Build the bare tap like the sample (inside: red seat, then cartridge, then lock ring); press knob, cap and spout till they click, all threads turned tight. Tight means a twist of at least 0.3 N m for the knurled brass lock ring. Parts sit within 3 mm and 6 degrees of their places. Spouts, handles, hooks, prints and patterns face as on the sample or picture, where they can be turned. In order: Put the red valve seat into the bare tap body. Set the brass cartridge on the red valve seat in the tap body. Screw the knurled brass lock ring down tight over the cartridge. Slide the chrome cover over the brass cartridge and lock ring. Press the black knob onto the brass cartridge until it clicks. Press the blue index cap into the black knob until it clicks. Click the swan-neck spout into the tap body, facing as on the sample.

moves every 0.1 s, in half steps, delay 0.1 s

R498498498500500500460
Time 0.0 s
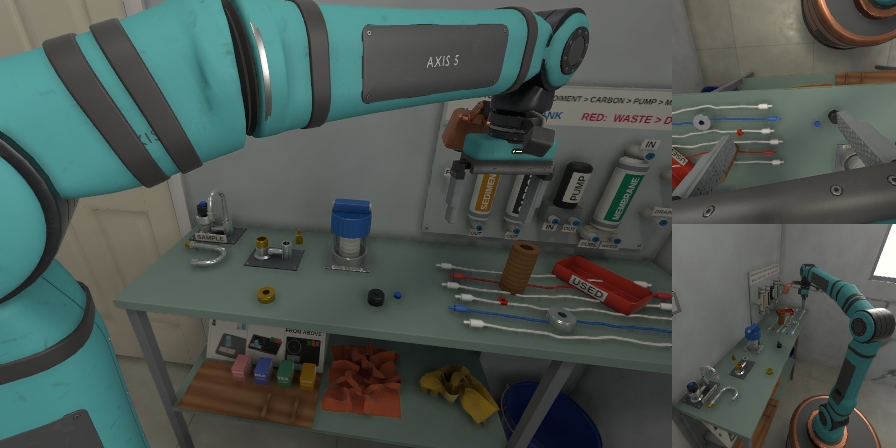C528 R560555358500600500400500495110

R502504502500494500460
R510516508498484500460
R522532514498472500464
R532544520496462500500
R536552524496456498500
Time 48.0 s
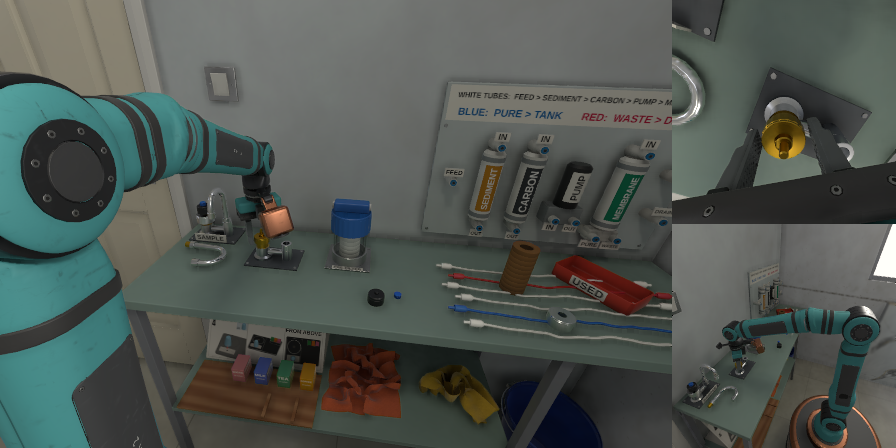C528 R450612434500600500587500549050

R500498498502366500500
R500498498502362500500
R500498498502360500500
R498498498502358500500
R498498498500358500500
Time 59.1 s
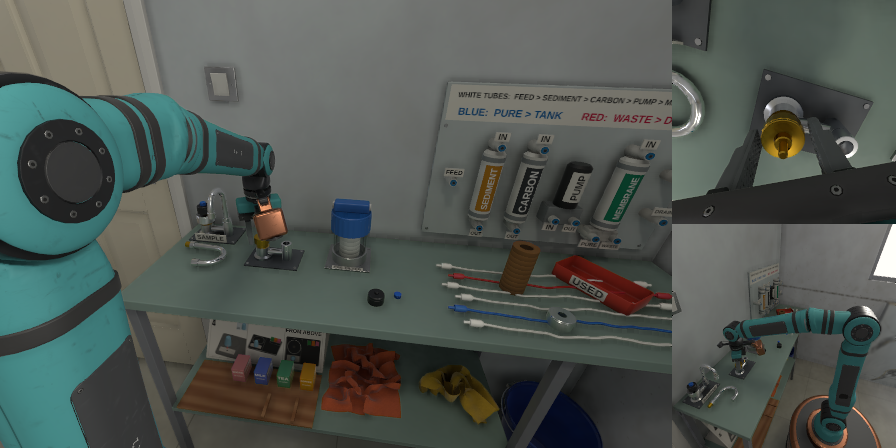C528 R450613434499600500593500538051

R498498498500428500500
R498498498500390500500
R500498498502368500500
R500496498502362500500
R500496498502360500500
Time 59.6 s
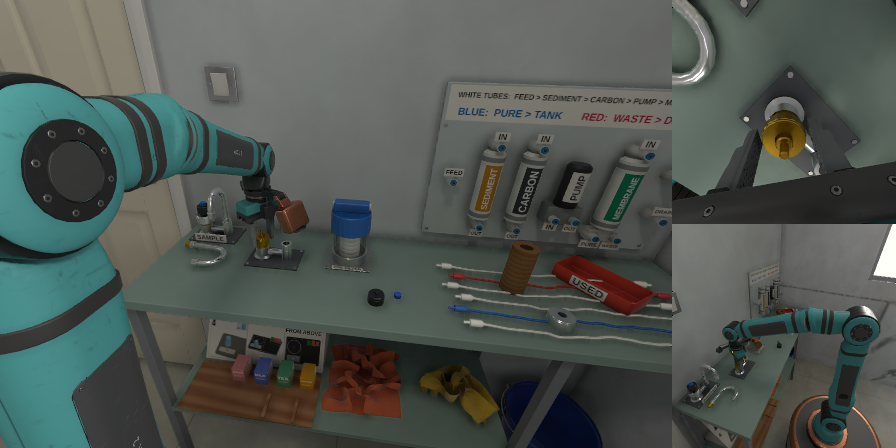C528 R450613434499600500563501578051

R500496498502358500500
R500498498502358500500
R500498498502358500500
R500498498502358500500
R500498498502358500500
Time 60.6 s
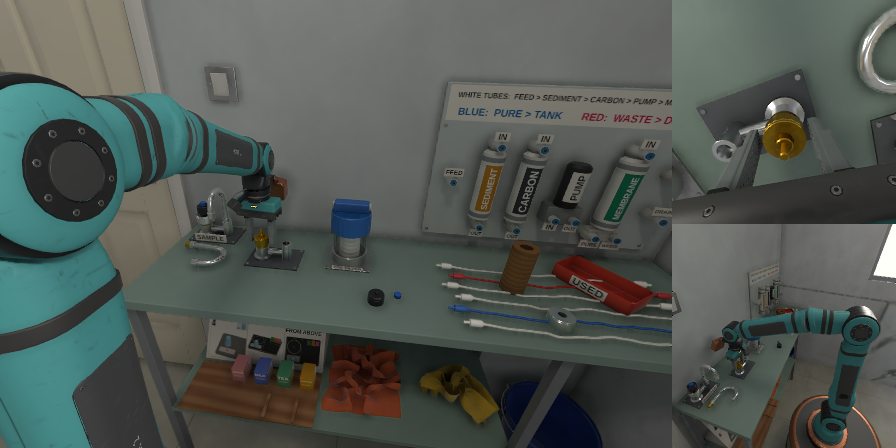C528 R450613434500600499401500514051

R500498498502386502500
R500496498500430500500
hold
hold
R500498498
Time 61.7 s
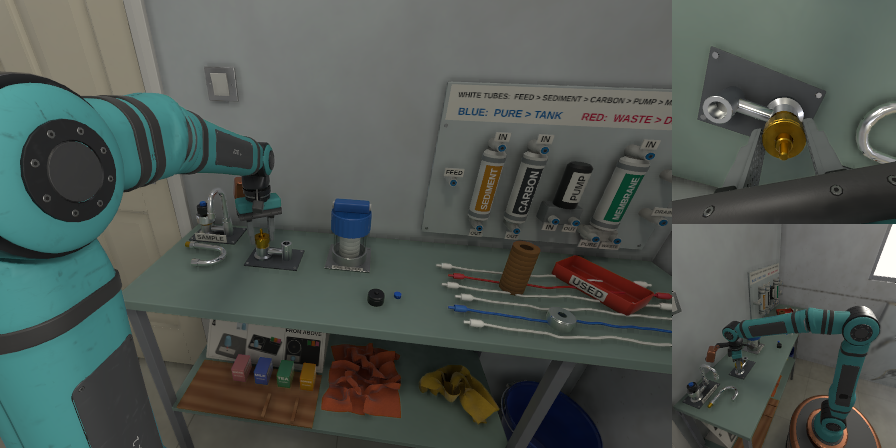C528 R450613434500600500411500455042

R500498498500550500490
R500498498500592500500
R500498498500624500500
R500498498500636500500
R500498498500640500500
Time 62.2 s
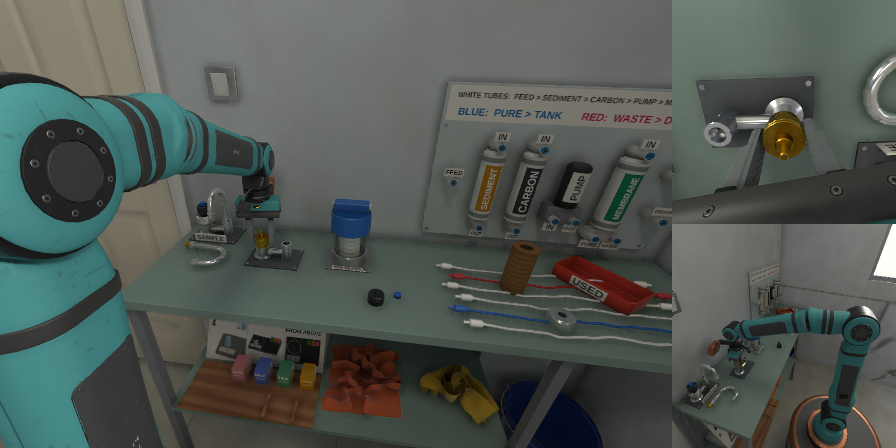C528 R450613434500600500400500503042

R500498498500642500500
R500498498500642500500
R500498498498642500500
R502498498498640500500
R502498498498640500500
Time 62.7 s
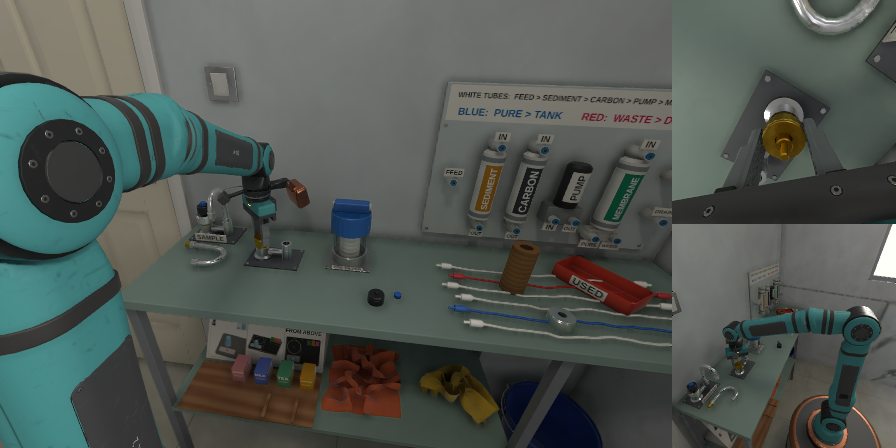C528 R450613434499600500449499586042

R502498498498640500500
R502498498498642498500
R502498498498642500500
R502498498498642500500
R502498498498642500500
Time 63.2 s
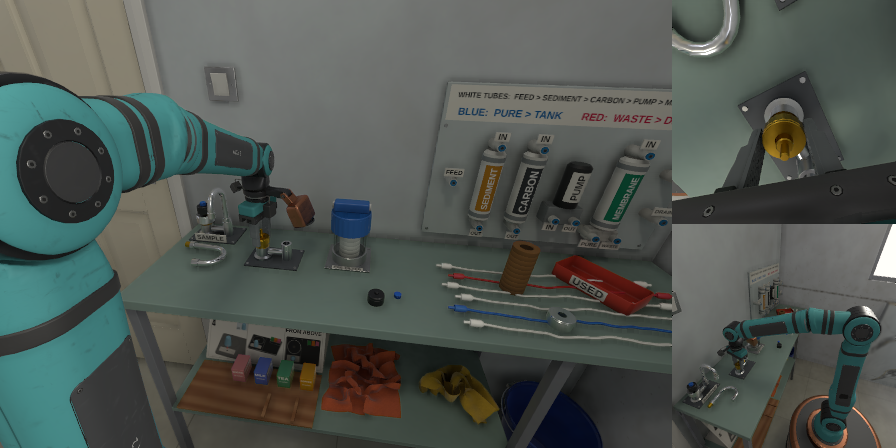C528 R450613434500600501545499589042

R502498496498632500500
R500498496498592500500
R500498496498550500500
hold
hold
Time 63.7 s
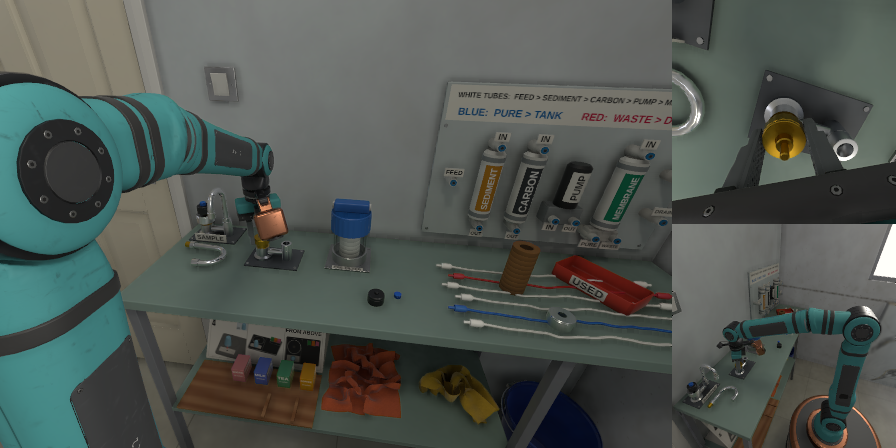C528 R450613434500600501592499539042

hold
R502498496498498502510
R502498496498498502509
hold
R500498498498500500500
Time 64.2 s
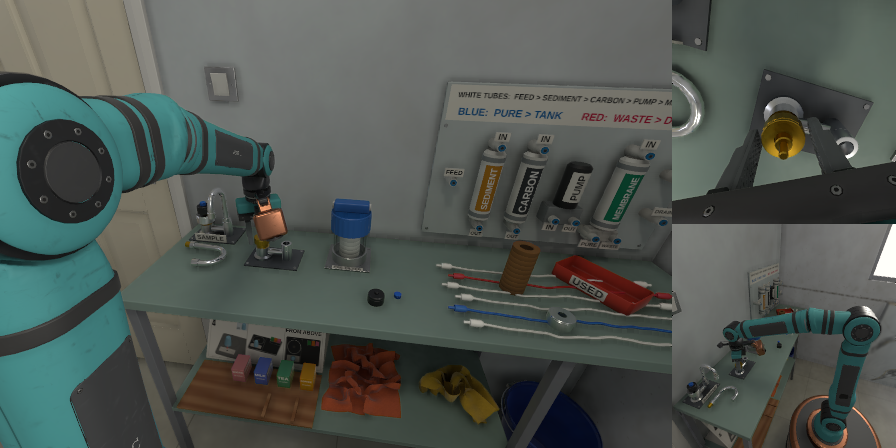C528 R450613434500600501592500538051

hold
R498498498500472500500
R498498498500428500500
R498498498500388500500
R500498498500368500500
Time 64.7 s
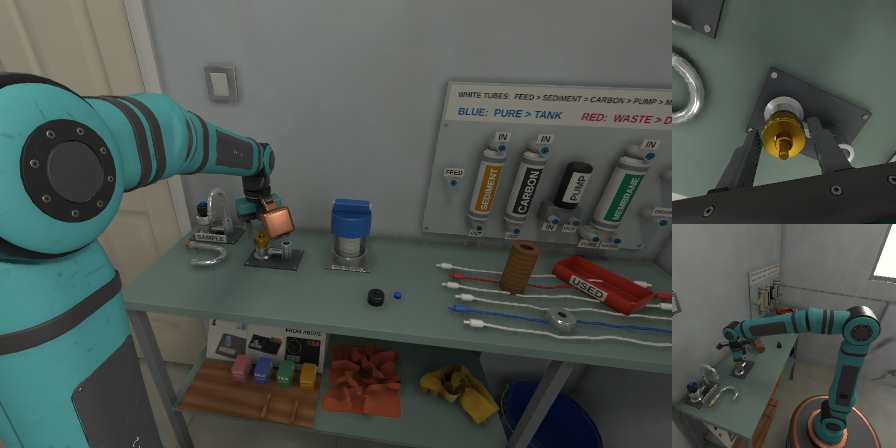C528 R450613434500600500587500550051

R500498500500362500500
R500498498502360500500
R500496498502358500500
R500496498502358502500
R500496498500358500500
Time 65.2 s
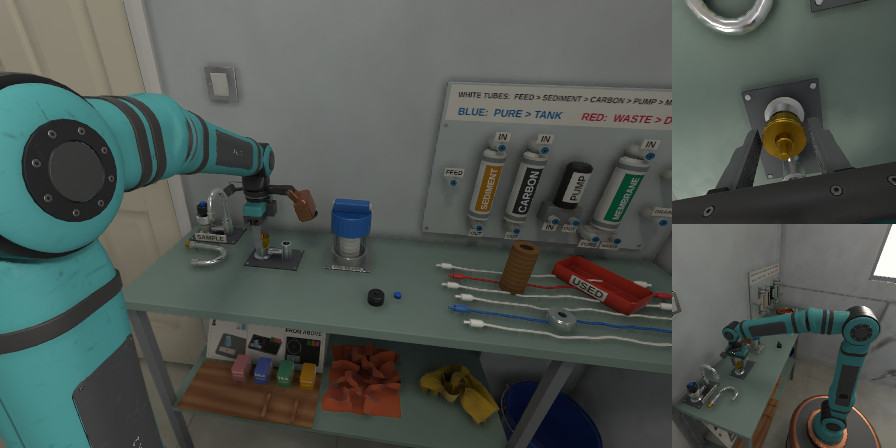C528 R450613434500600500508500600051

R500498498500358500500
R500498498502358500500
R500498498502360502500
R500498498502360502500
R500498498500360502500
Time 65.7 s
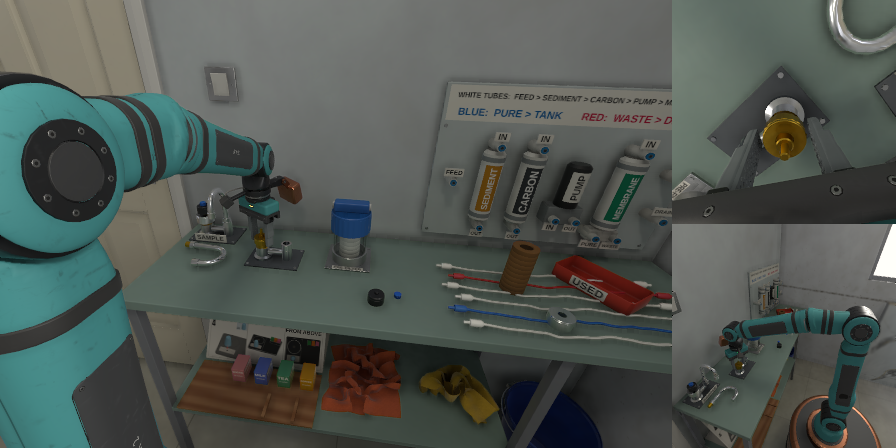C528 R450613434500600500414500552051

R500498498500358502500
R500498498500358502500
R500498500502386502500
R498498500502430500500
hold
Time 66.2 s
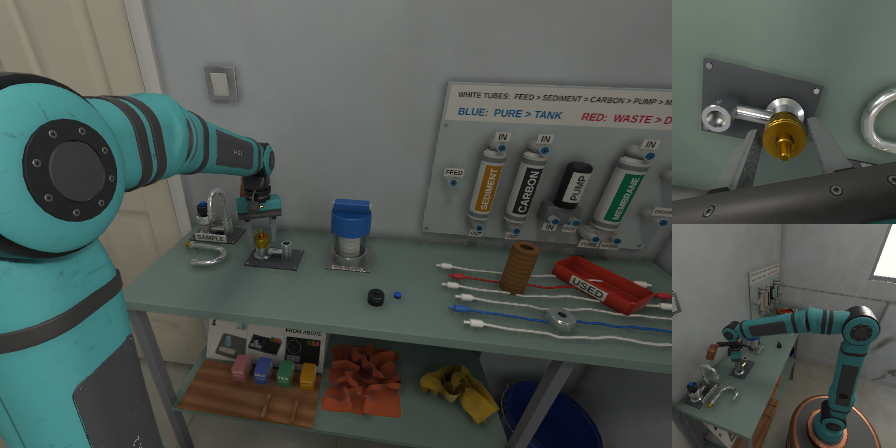C528 R450613434500600500408500462051

hold
hold
hold
R500496498500500500460
R500496498500500500460
R500498498500500500460
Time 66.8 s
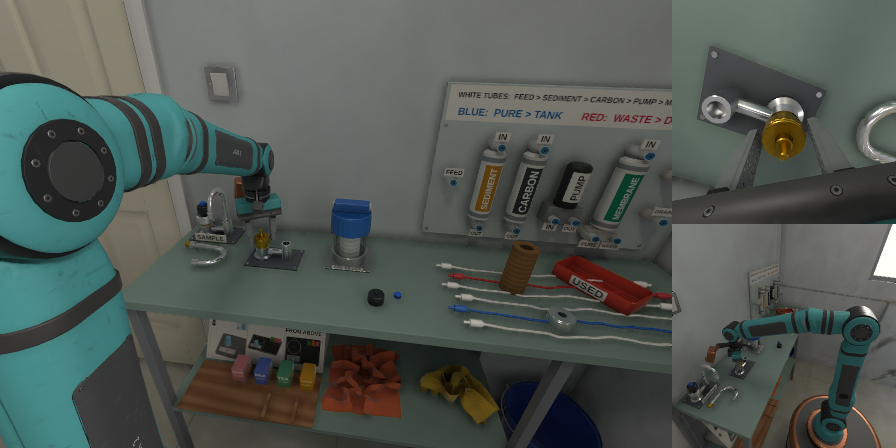C528 R450613434500600500411500455051

R500498498500500500490
R500498498500510500490
R500498498500544500490
R500498498500582500500
R500498498500610500500
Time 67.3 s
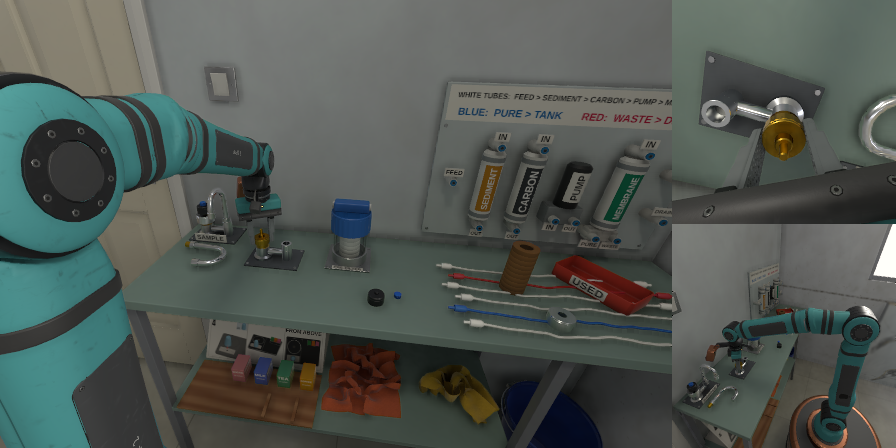C528 R450613434500600500406500466041

R500498498500622500500
R500498498500626500500
R500498498500626500500
R500498498500626500500
R500498498500626500500
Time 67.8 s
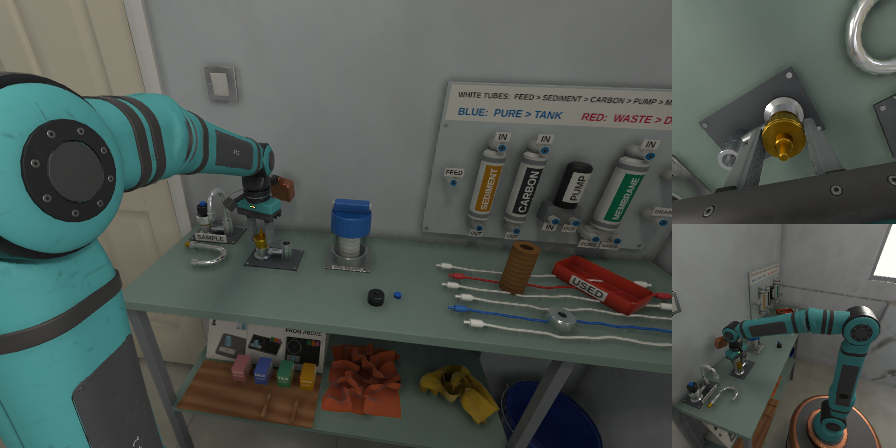C528 R450613434500600500409500542041

R500498498498628500500
R500498498498628500500
R500498498498628500500
R500498498498626500500
R500498498498626500500
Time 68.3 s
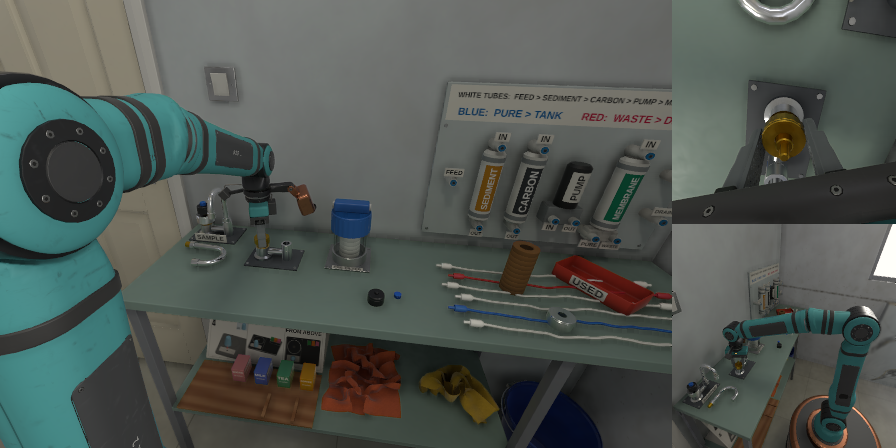C528 R450613434500600500485500599041

R500498498498622500500
R500498498498608500500
R500498498498590500500
R500498498498570500500
R500498498498556500500
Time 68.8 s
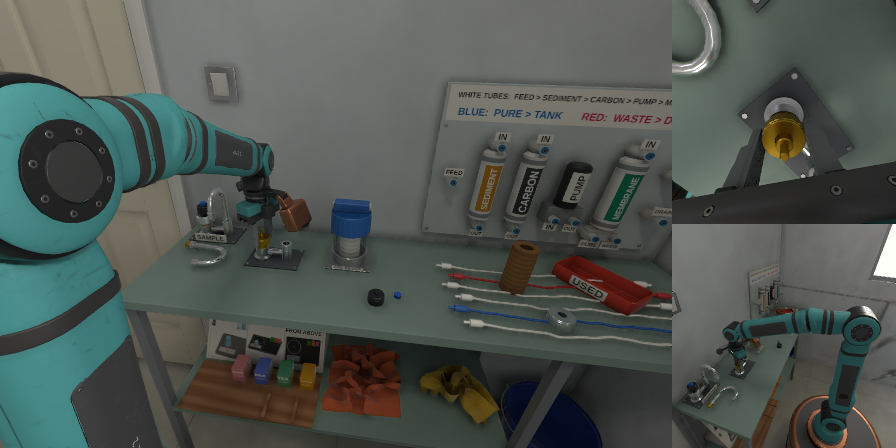C528 R450613434500600501554499584041

R500498498498546500500
R500498498498538500500
hold
R500498498500516502500
hold
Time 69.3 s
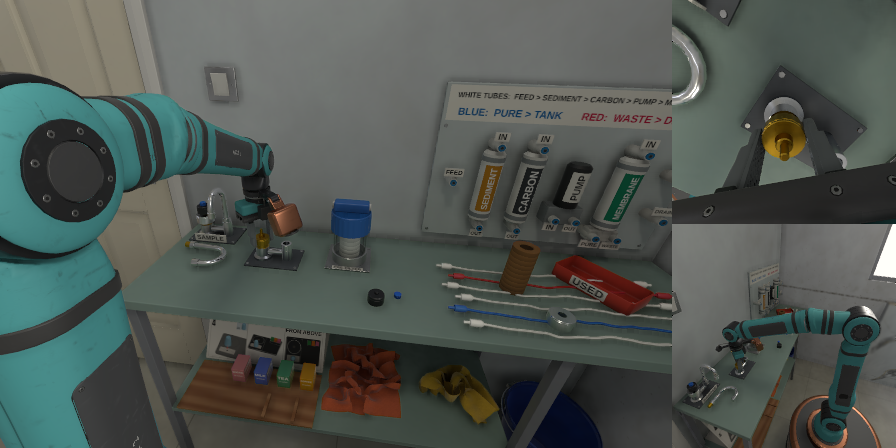C528 R450613434500600500576500565041

R500498498500508502500
hold
R500498498498506500531
hold
hold
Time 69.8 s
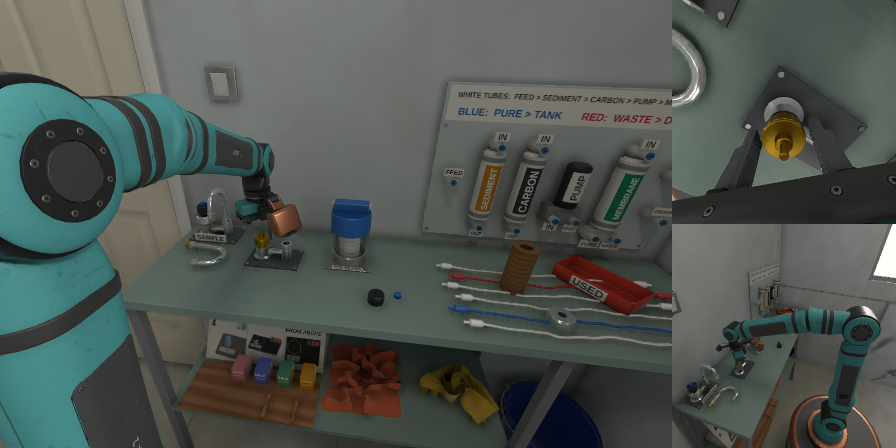C528 R450613434500600500578500563062

hold
hold
R500484498
R500466498
R510442490502496500500
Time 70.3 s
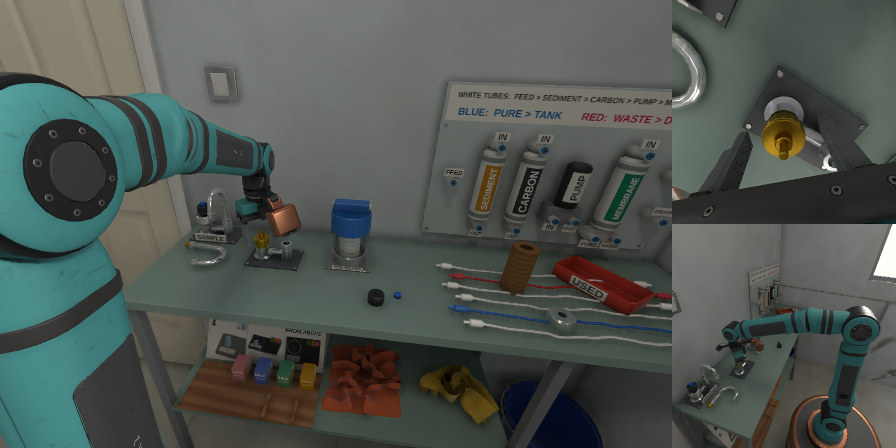C528 R450612434500600499579501562072

R526424478502490500500
R557432459500480500500
R587460439500470500500
R609490425498462498500
R621506420500458498500
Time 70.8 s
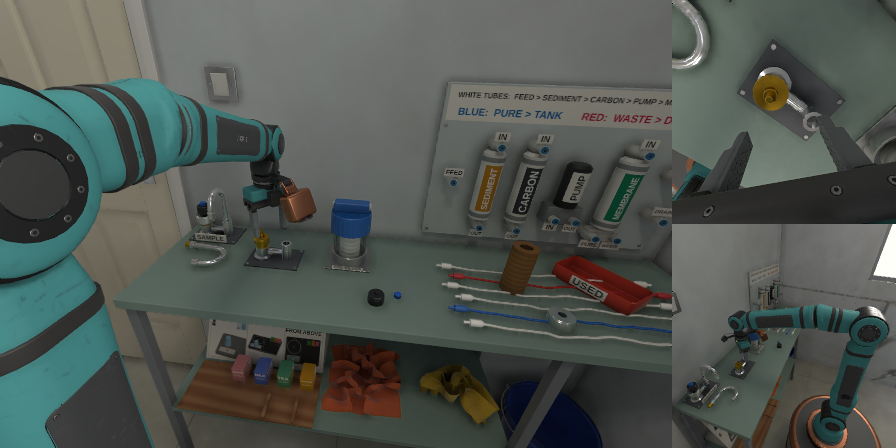C528 R460601427500600500571500571072

R627508420500456498500
R631508424500456498500
R633506426498456498500
R633504430500456496500
R635500434500456496500
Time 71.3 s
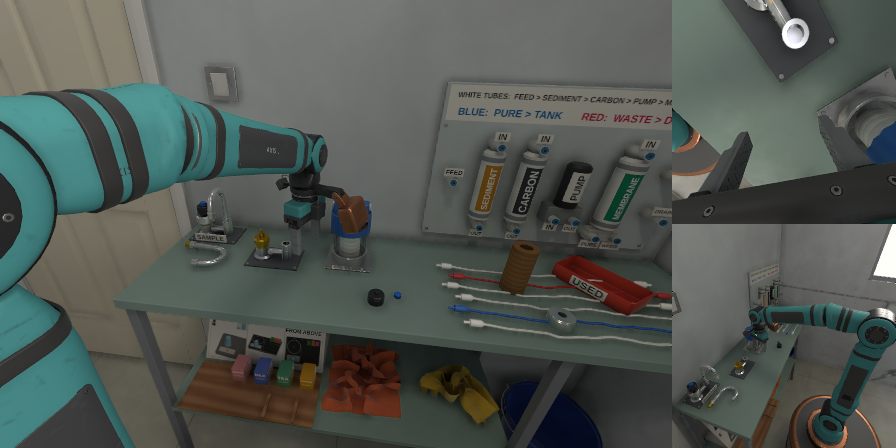C528 R486603412500600499546500589072

R637498436500458496500
R639496440500458496500
R641494444500458498500
R643490446500458498500
R643488450500458496500
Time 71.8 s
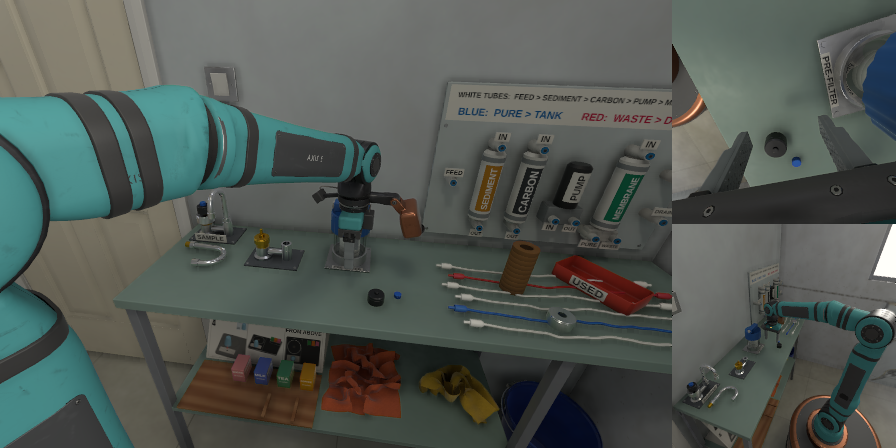C528 R514602400501600500517500599072

R645488454500458496500
R645490456500458496500
R645490458500458498500
R645494460500458498500
R646498462500456498500
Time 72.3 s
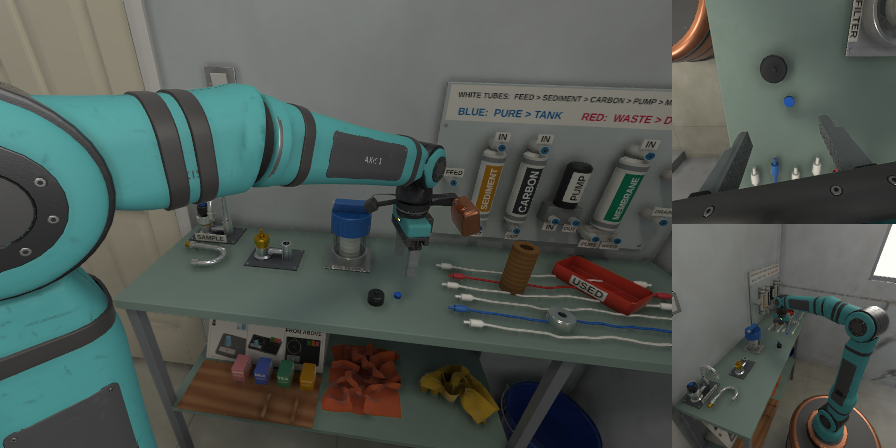C528 R543600391502600501487499599072

R646502464500456498500
R646506466500456498500
R644510466500454498500
R644516468500454500500
R644520468500452500500
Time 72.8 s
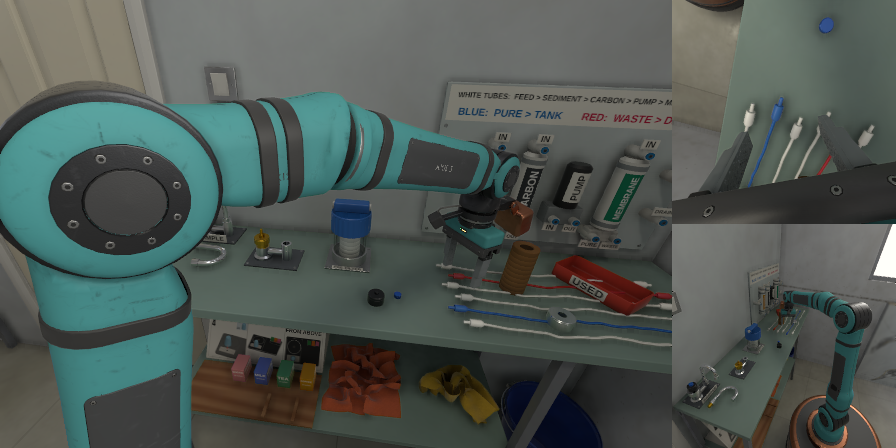C528 R573601384502600502457499590072

R644522470500452500500
R644524472500452500500
R642528474498452500500
R642532474498452500500
R640536476498452500500
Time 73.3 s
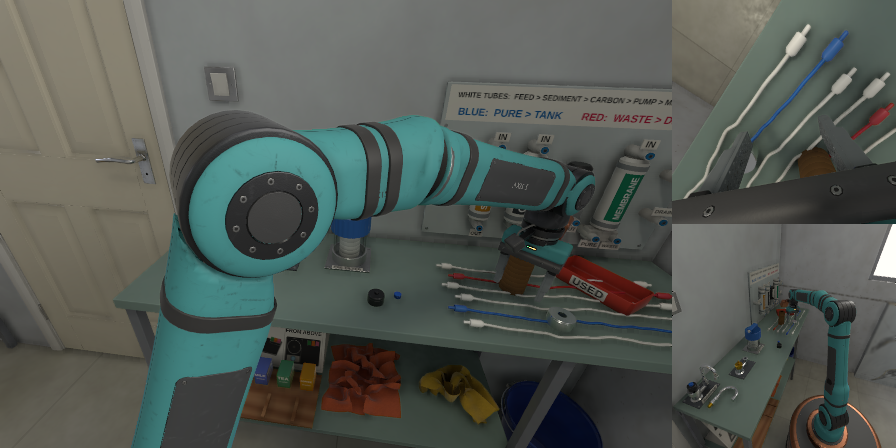C528 R603607379500600502429499570072

R638538476498452500500
R614540481498458500500
R578544485500472500500
R540534493500484500500
R516520494
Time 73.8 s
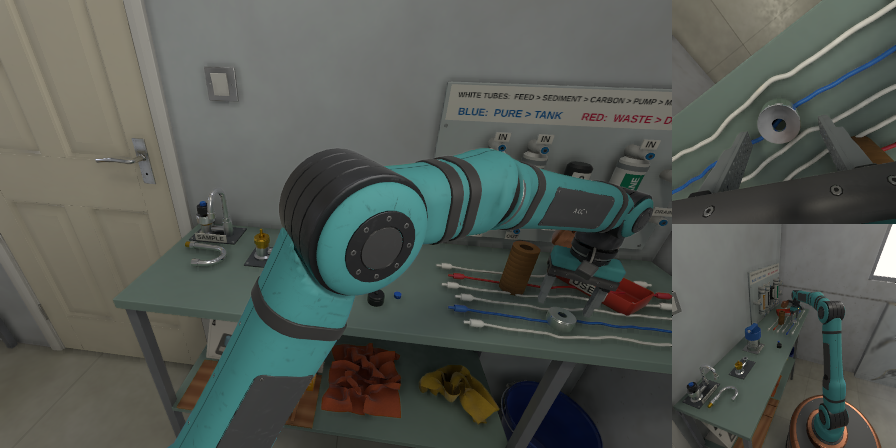C528 R626616375499600500412499547072

R504506498500498498500
R500500498
hold
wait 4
R496496498
hold
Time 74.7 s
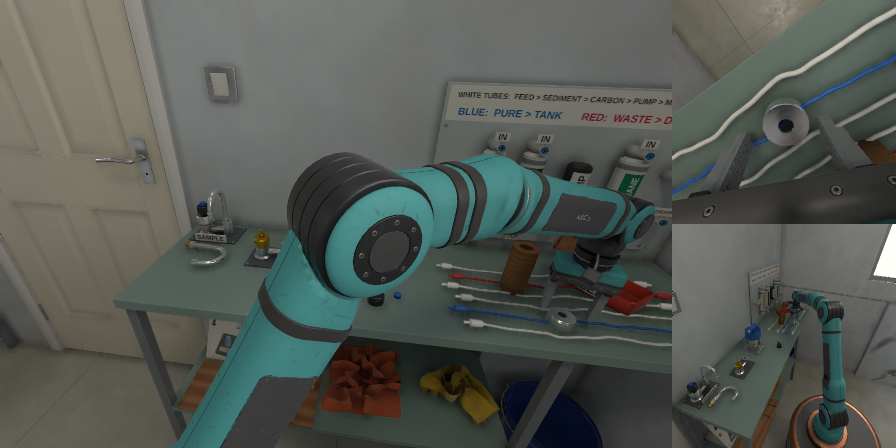C528 R628617375500600500411500546072

hold
hold
R498498498
R496506498
R494516498
R494526498
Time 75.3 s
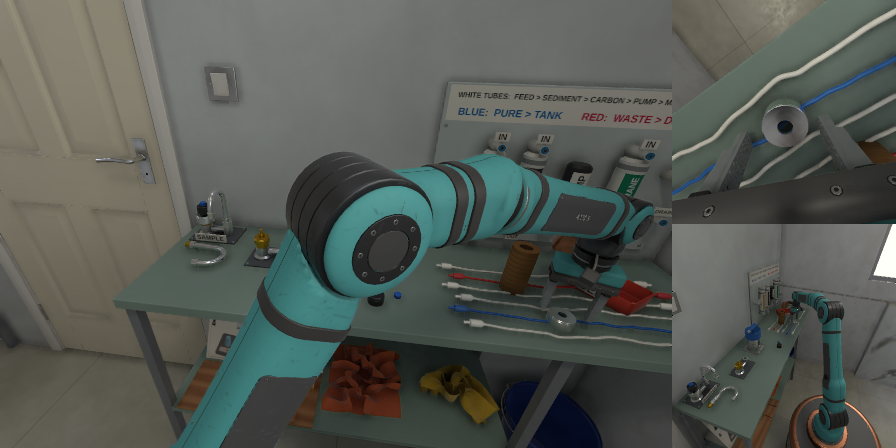C528 R627618375500600500411500546072

R496528498
R498520498
hold
R498500498
hold
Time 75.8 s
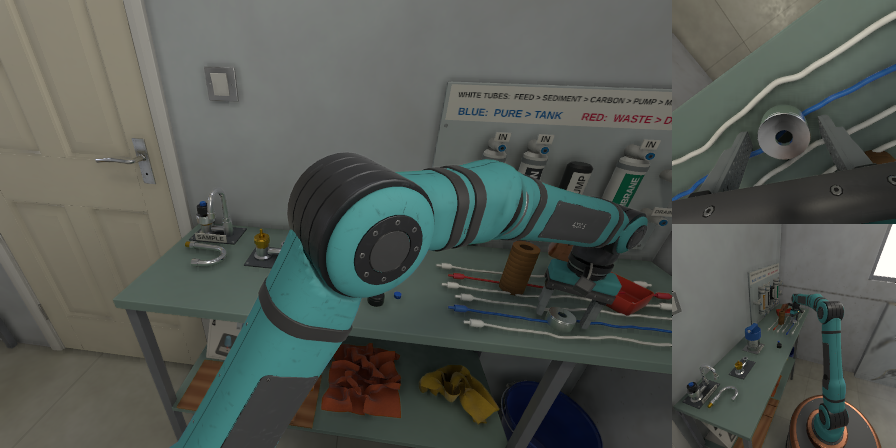C528 R627623375500600500411500546072

hold
R498498498500500500460
R498496498500500500460
R498496498500500500460
R498496498500500498460
R498496498500500498490
R498498498500500500490
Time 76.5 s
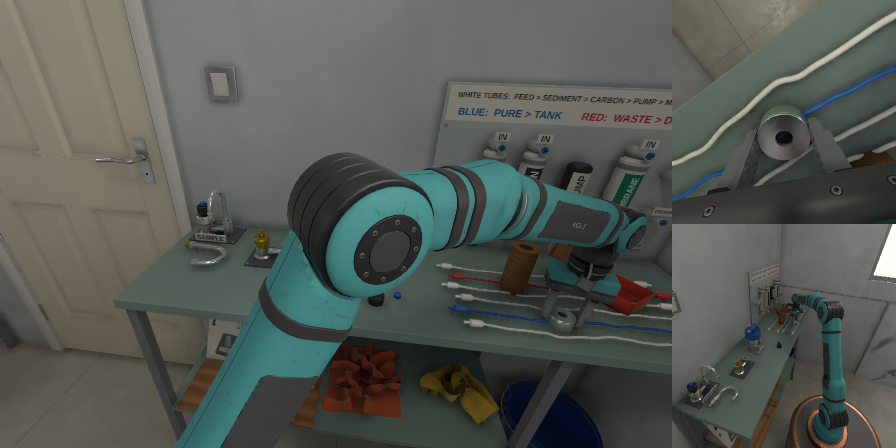C528 R627623375500600500411500546050

R498486498500500500490
R498470498
R482442498502494498500
R452418499504486498500
R420406503506476498500
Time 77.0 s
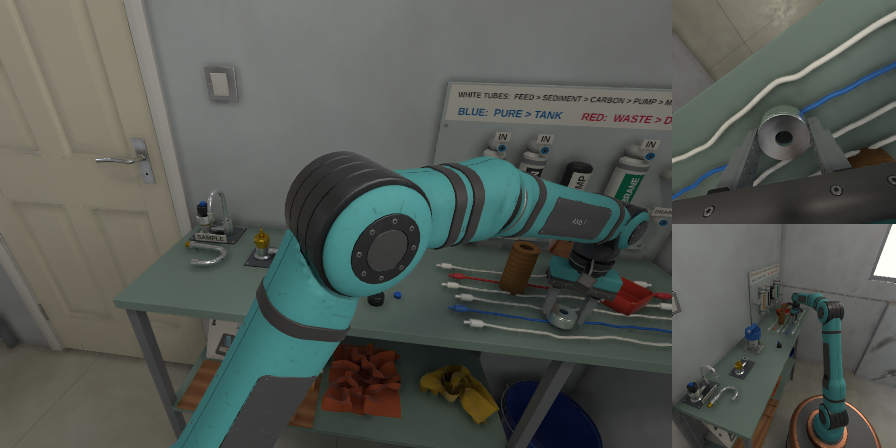C528 R626619375500600500411500545050

R394406507504468498500
R380418510504462498500
R370432516502460500500
R364446520502458500500
R360454524502456502500
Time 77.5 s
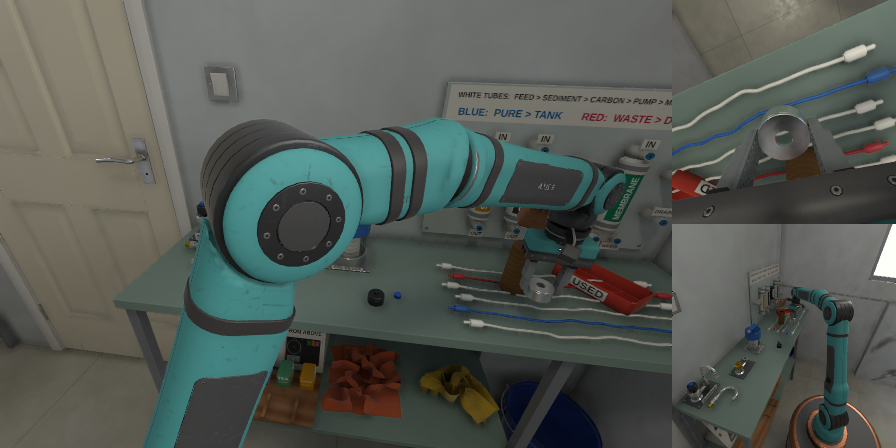C528 R609604376502600503404501528050

R358462526502454502500
R356468528500452502500
R356476530500452502500
R354480532498452500500
R354484534498452500500
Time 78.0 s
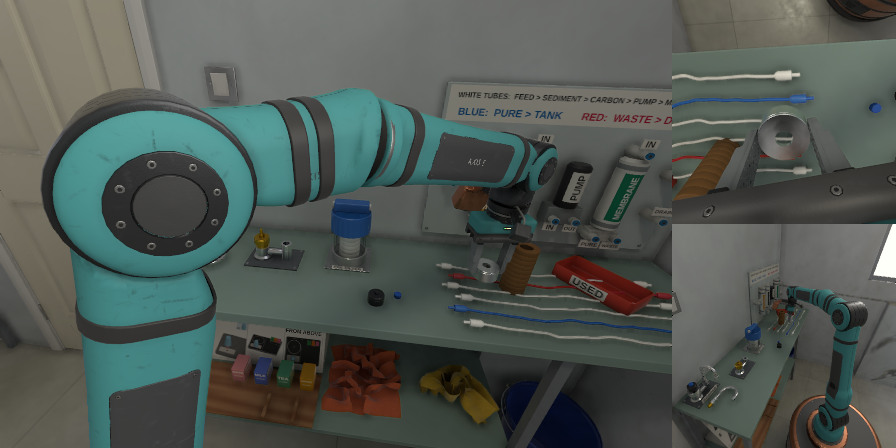C528 R578595382500600503400501492050

R354486534498452500500
R356490536498452502500
R358492538498450502500
R357492542500450500500
R357494544500450500500
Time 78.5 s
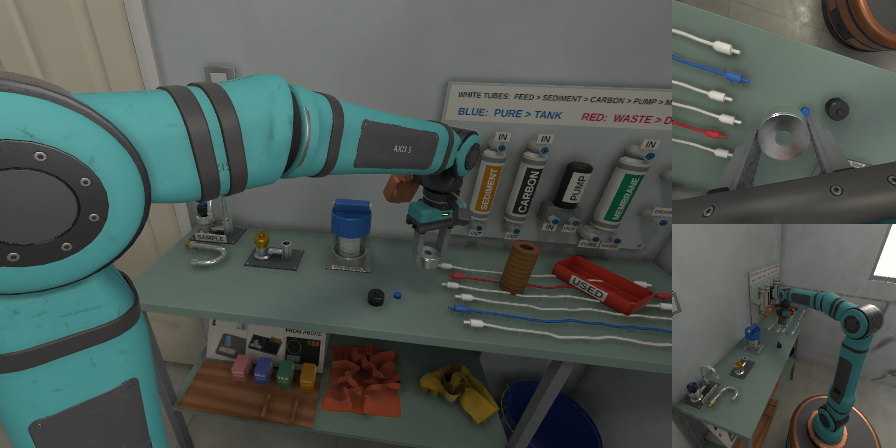C528 R549593390500600501409500459050

R357494548500450500500
R359496550500450500500
R361496552500450502500
R361496554500450502500
R363496556500450502500
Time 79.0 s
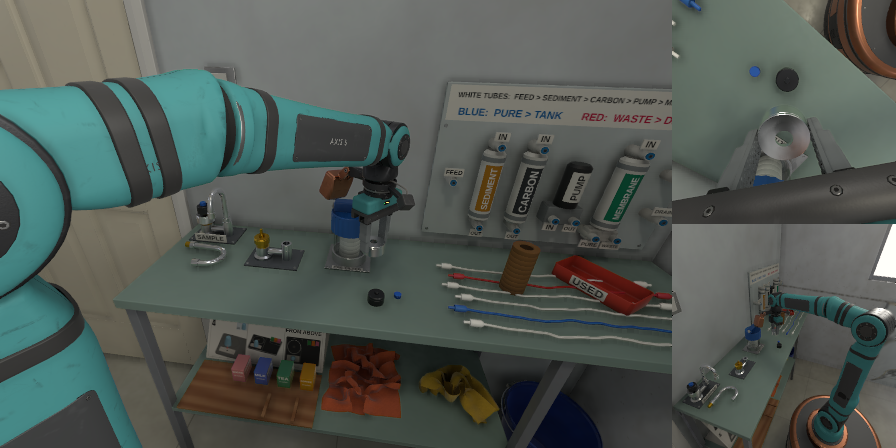C528 R520593400500600501429501430050

R363498558500450500500
R363498560500450500500
R363498562500450500500
R363500564500450502500
R365500566500450502500
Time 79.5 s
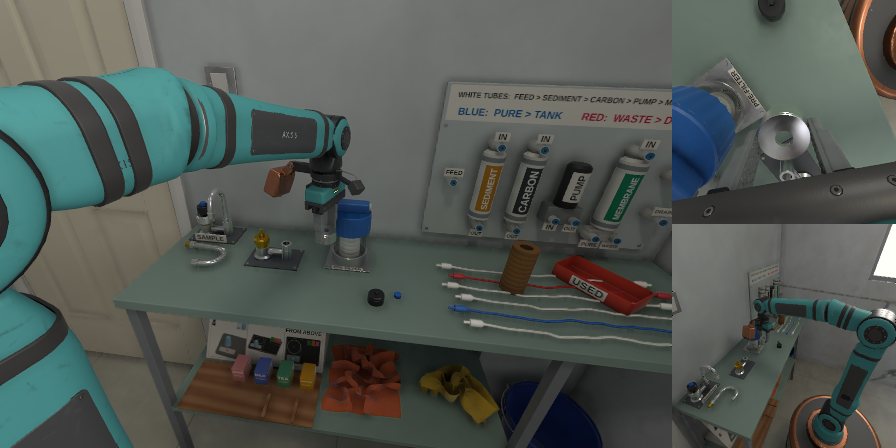C528 R493592411501600500458500409050

R365502568500450502500
R367502570500450502500
R367502570502450502500
R369502570502450502500
R387508561502458502500
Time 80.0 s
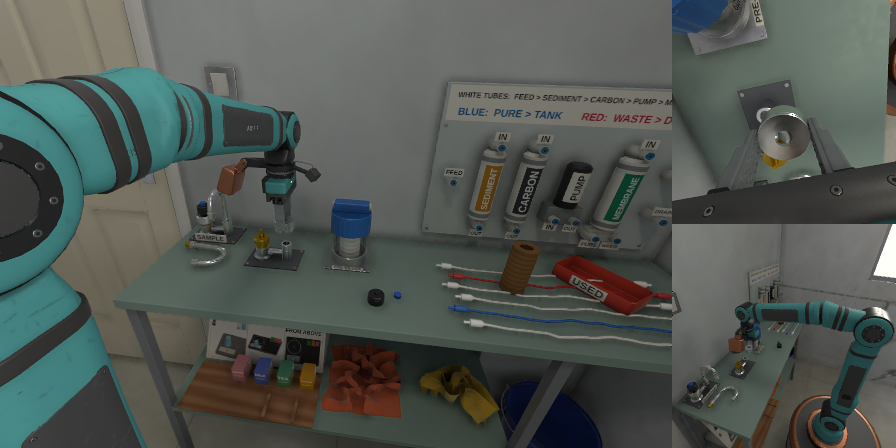C528 R466593425501600500493500400050

R419522545500470502500
R454526527500484502500
R480518512
hold
hold
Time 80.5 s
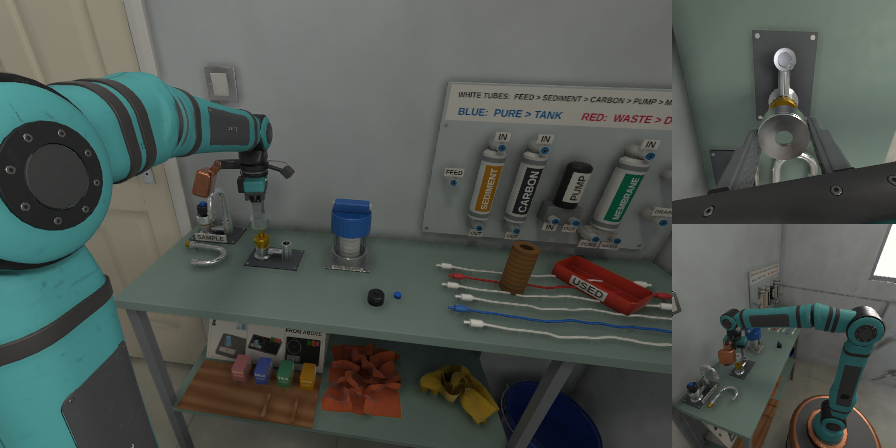C528 R450597434500600500513500401050

hold
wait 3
R502498500
hold
hold
R500498498
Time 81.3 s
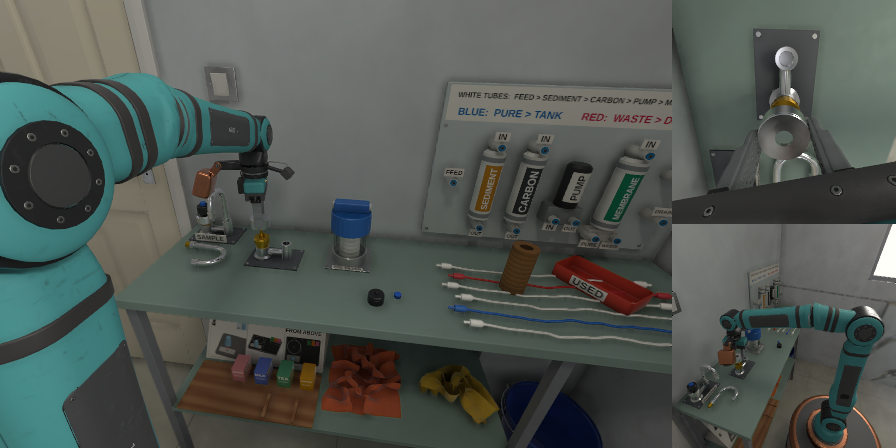C528 R450597434500600500513500401050

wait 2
R500506496
R500514496
R500528496
R500538496
R500540498
R500538498
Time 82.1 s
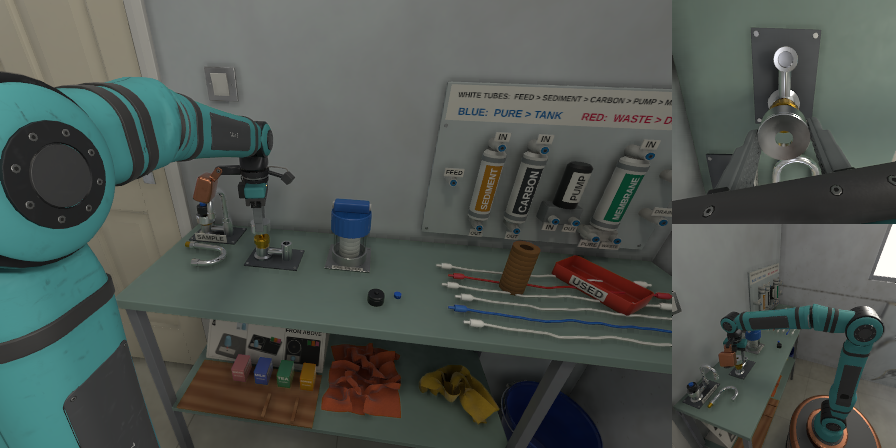C528 R450600434500600500513500401050

R500534498
R500530498
R500526498
R500522498
hold
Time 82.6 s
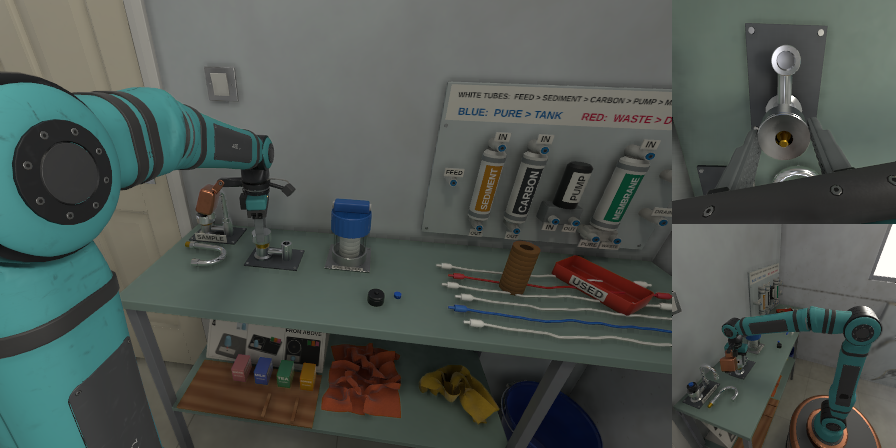C528 R450609434500600500513500401050

R500506498
hold
hold
hold
R500498498500500500516
hold
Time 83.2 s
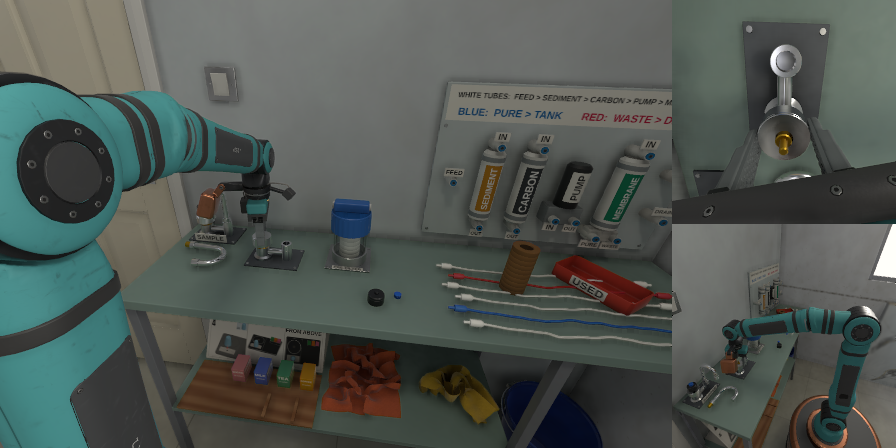C528 R450611434500600500513500401050

hold
hold
R498494498
R498482498
R502464496
R516442488
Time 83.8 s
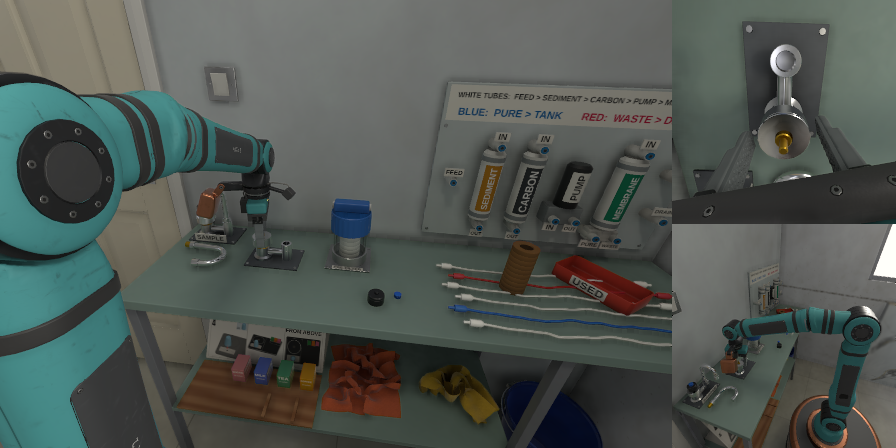C528 R450610434500600500513500401066

R534432474
R565448455
R591474437
R611498425
R619508419500498498500
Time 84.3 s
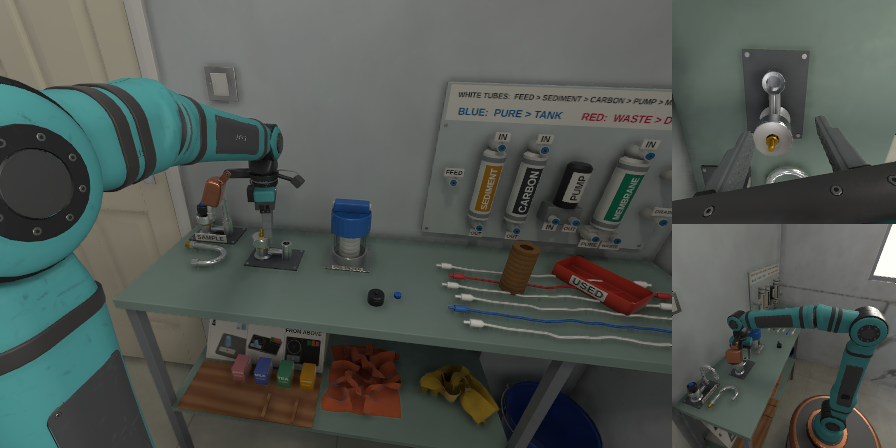C528 R459601428500600500513500401066

R621514420
R623514420
R623516422
R623516422
R623520424
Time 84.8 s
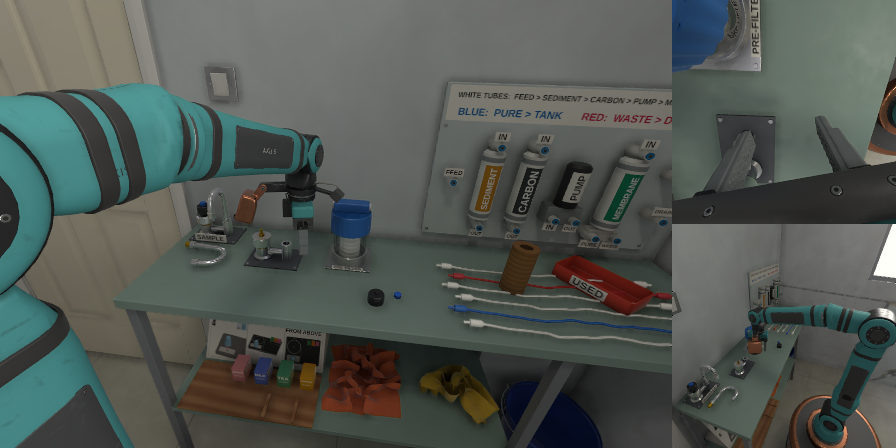C528 R483603412500600500514500401066

R625522426
R627524430
R627526432
R627530436
R621534444
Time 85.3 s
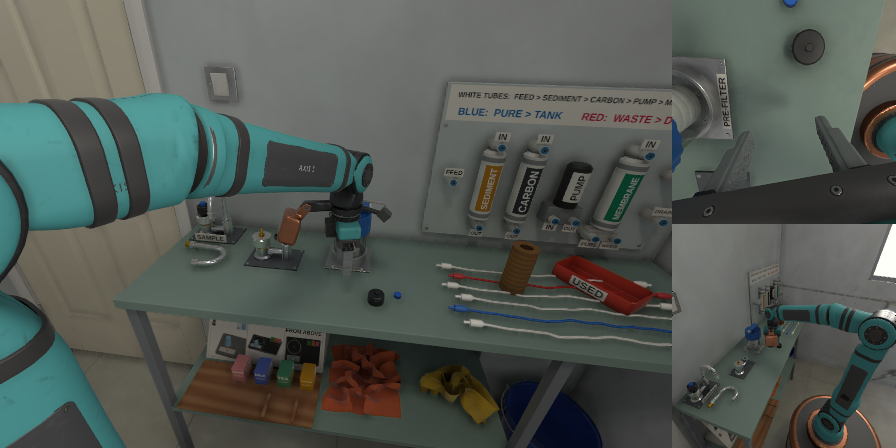C528 R509608398500600500514501401066

R593540459
R558542475
R526532488
hold
R502504498
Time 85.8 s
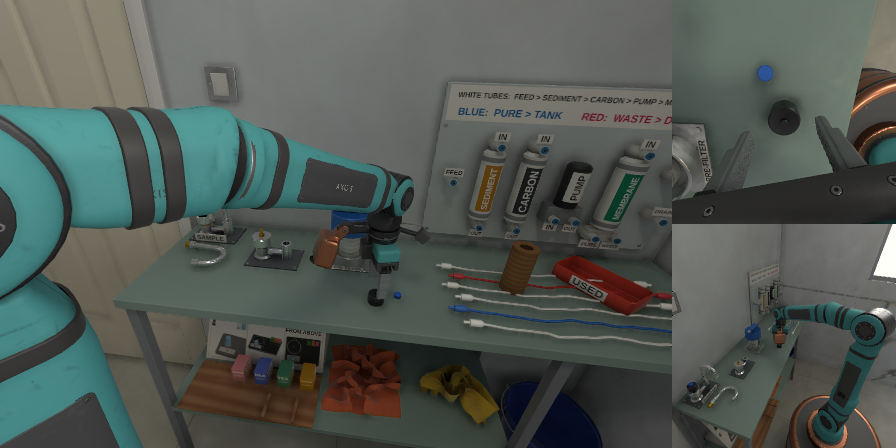C528 R526616390500600500514500401066

hold
hold
R498508498500502500494
R498518498
R496530498
R496536500
